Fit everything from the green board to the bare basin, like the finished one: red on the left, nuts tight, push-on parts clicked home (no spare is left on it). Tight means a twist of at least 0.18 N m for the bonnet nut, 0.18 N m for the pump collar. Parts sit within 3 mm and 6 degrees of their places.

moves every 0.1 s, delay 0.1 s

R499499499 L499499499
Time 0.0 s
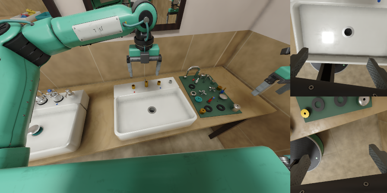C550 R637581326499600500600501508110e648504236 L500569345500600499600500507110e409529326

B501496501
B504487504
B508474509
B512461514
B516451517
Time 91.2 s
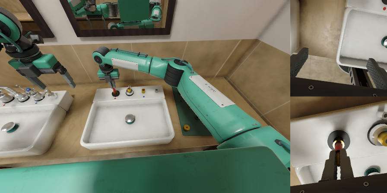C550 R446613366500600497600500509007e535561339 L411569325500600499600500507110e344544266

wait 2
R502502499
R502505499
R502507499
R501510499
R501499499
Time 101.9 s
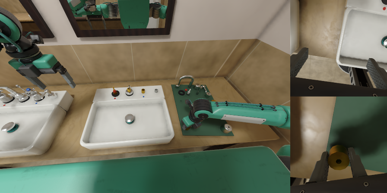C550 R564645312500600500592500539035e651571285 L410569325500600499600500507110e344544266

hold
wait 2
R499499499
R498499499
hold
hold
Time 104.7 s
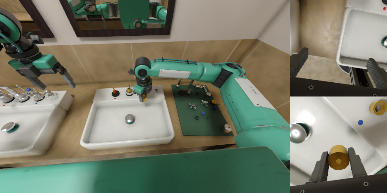C550 R492612345500600499550500587035e582564340 L410569325500600499600500507110e344544266

R451491523501487500500
R451491524501487501500
R451490524501487501500e447489502
R451490523501486501500e446488499
R453491522501485501500e446489496
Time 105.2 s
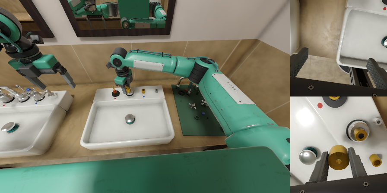C550 R465608358501600499527500596035e554559342 L410569325500600499600500507110e344544266

R457494521501485501500
R467505517501490501500
R478516512
R490521506
R498517502500500500500
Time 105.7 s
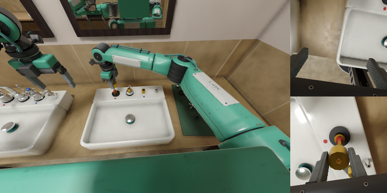C550 R446610366500600500510500599035e536560339 L411569325500600499600500507110e345543266

R502509500
hold
hold
hold
hold
hold
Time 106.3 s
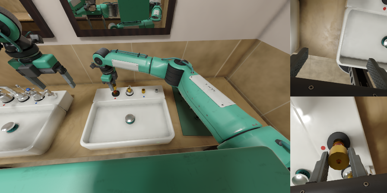C550 R446614366500600500510500599035e536561339 L411569325500600499600500507110e344543266

R503498499
hold
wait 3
R500500498
R499502498
R500504498
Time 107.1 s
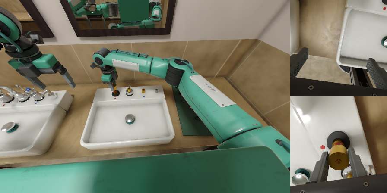C550 R446614366500600499510500599035e536562339 L411569325500600499600500507110e344543266

R501504499
R501504499
R501505499
R501505499
R502504499
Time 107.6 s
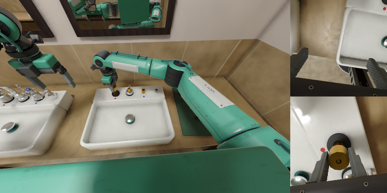C550 R446617366500600499510501599035e536563338 L411569325500600499600500507110e344543266

R502504499
R501505499
R501505499
R501504499
R501504499
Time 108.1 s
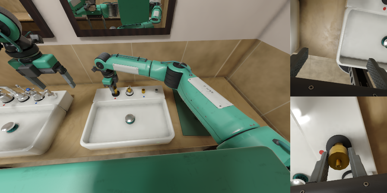C550 R446620366500600499510501599035e536565338 L411569325500600499600500507110e344543266

R501505499
R501505498
R501505499
R501503499
R501504499
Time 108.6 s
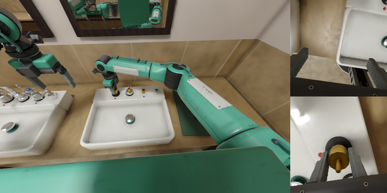C550 R446623366500600500510500599035e535566338 L411569325500600499600500507110e344544266

hold
R501499500
R501499499
hold
hold
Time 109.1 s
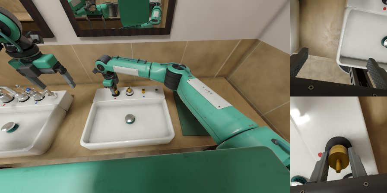C550 R446622366500600500510500599035e535566338 L411569325500600499600500507110e344544266

hold
hold
R501499499500521500506
R501499499500542500500
R501499498500552500500
R501499498501552500500e498502499
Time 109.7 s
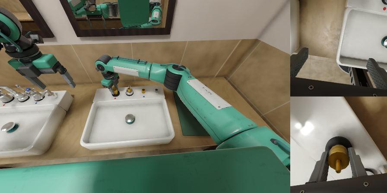C550 R446623366500600500555500583035e535568338 L411569325500600499600500507110e344544266

R501499498501553500500
R501500498500553500500
R501500498500552500500
R501500498500553500500e498505498
R501500498500553500500
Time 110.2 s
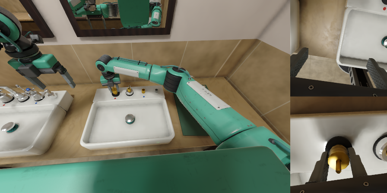C550 R446623366500600500600500504035e535570337 L411569325500600499600500507110e344544266

R501500498500553500500
R501500498500552500500e497506498
R501500498500553500500
R500500498500553500500e496504498
R500500498500552500500
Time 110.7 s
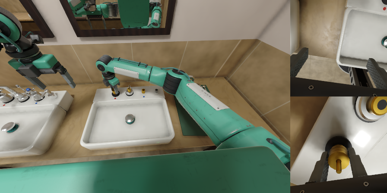C550 R446623366500600500561500421035e535573337 L411569325500600499600500507110e344544266

R500500498500552500500
R500500498500550499500
R500500498500532499500
Re497499499
hold
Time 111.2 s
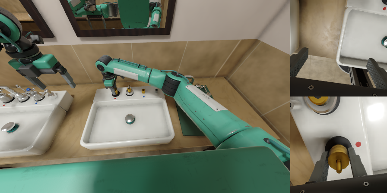C550 R446623366500600500499500400035e534575336 L411569325500600499600500507110e344544266

hold
R501499499500500500500
hold
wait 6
R501499499500500500510
R501499499500500500508
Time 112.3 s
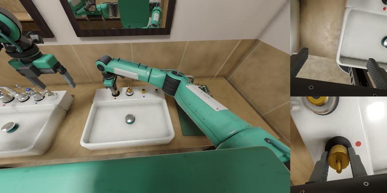C550 R446623366500600500499500400037e535575336 L411569325500600499600500507110e344544266

hold
hold
hold
R501499499500485500500
R501500499500463501500
R500500498500448501500
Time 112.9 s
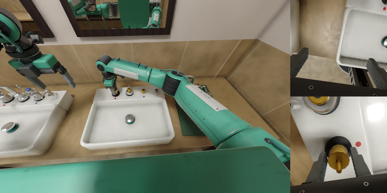C550 R446623366500600500514500401043e535575336 L411569325500600499600500507110e344544266

R501499499500444500500e499492501
R501499499500443500500
R501499499500444500500
R501499499500443500500e498492501
R502498499500444500500
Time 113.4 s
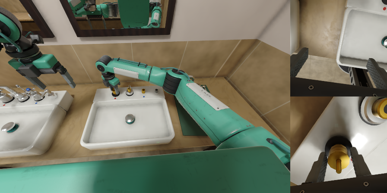C550 R446623366500600500591500459043e535571337 L411569325500600499600500507110e344544266

R502498499500444500500
R501499499499443500500
R501499499499443500500e497495500
R501499499500443500500
R501498499500442500500
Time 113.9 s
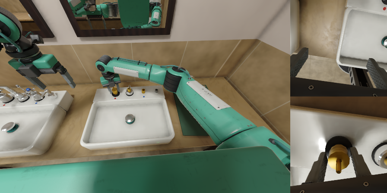C550 R446623366500600500582500557043e536568338 L411569325500600499600500507110e344544266

R501499499500443500500e498495500
R501499499500443500500
R501499500500443500500
R501499499500443500500
R501499499500443500500e497495500
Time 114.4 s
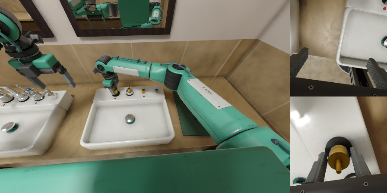C550 R446623366500600500494500600043e535567338 L411569325500600499600500507110e344543266

R502498499500442500500
R502498499500442500500
R501500499500443500500
R501499499500443500500e496496500
R501499499500444500500
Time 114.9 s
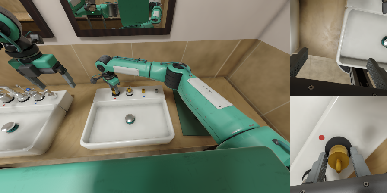C550 R446623366500600500411500546043e535565338 L411569325500600499600500507110e344543266

R501498499500443500500
R501499499500444500500
R501499499500443500500e497496500
R501499499499443500500
R501498499500443500500
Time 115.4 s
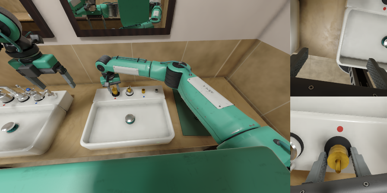C550 R446623366500600500415501447043e535563338 L411569325500600499600500507110e344543266

R501499499500458500500
R502499499500479500500
hold
R501499499500500501488
hold
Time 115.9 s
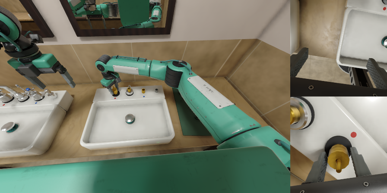C550 R446623366500600500449500414043e536563338 L411569325500600499600500507110e344543266

R501499499500500500500
hold
hold
hold
hold
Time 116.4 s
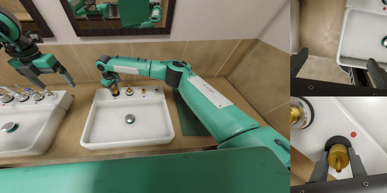C550 R446623366500600500449500414036e536563338 L411569325500600499600500507110e344543266

R501499498500514500500
R501499498500537500500e498499499
R501499498500552500500
R501499498500557500500
R501499498500557500500
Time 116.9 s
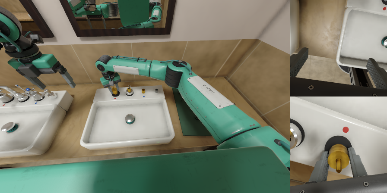C550 R446623366500600500408500462036e536564338 L411569325500600499600500507110e344543266

R501499498500557500500e497502499
R501499498500557500500
R501499498500557500500
R501499498500557500500e497503499
R500499498500557500500
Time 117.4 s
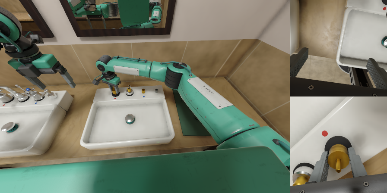C550 R446623366500600500419500559036e536565338 L411569325500600499600500507110e344544266

R500499498500558500500
R500499498500557500500e495503499
R500499498500557500500
R500499499500557500500
R500499499500557500500
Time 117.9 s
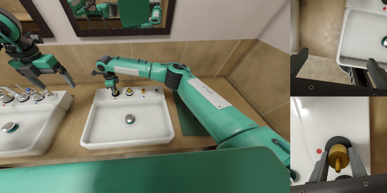C550 R446623366500600500509500600036e536567338 L411569325500600499600500507110e344544266

R500499499500558500500e495503499
R500499499500558500500
R500499499500557500500
R500499499500557500500e497505498
R500499499500557500500
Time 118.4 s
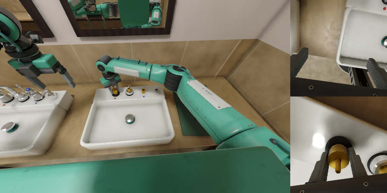C550 R446623366500600500590500543036e536569338 L411569325500600499600500507110e344544266

R501500499500557500500
R501500499500557499500e496503498
R501500499500558499500
R501500499500557500500
R501500499500558500500
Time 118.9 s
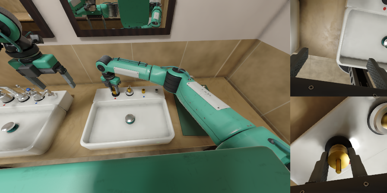C550 R446623366500600500583500444036e535572337 L411569325500600499600500507110e344544266

R501500499500557499500e495506497
R501500499500558499500
R501500499500557500500
R502500499500542500500
R502500499500520500500
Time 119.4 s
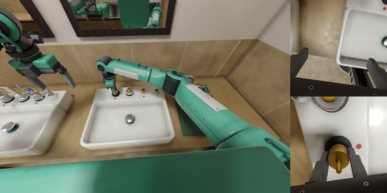C550 R446623366500600500502500400036e535576336 L411569325500600499600500507110e345544266

hold
hold
R502500498500500500510
R502500498500500500507
hold
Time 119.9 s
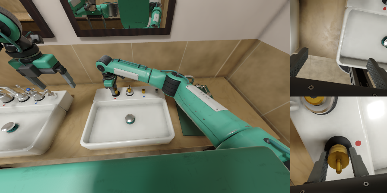C550 R446623366500600500497500400042e535576336 L411569325500600499600500507110e345544266

R501498499500485500500e497494501
R500498499500463500500
R500498500500448500500
R501499499500444500500e499492501
R502499499500444500500
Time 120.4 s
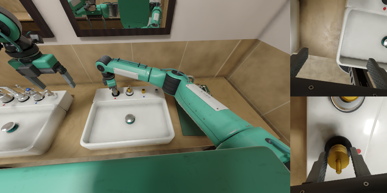C550 R446623366500600500558500418043e535573337 L411569325500600499600500507110e345543266

R502498499500443500500
R501498499500443500500
R501499499500443500500e498493501
R501499499499443500500
R501499500499444500500
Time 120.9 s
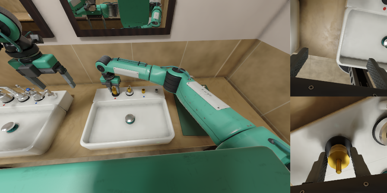C550 R446623366500600500600500507043e535570337 L411569325500600499600500507110e344544266

R501499499500443500500e498495500
R501499499500443500500
R501498499500442500500
R501499499499443500500e497495500
R501499499500443500500
